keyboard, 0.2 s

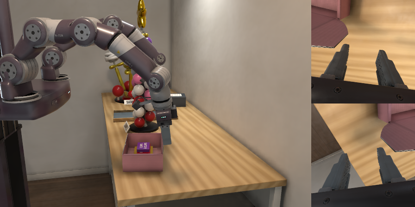R 34 382 1003, 12 97 22, -3 -22 98, 50. L 35 382 1452, 11 97 -22, 2 22 97, 50. Base. Camera 572, 0 25 97, 100 1 0

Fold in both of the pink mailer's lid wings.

L> d1 f1 s1
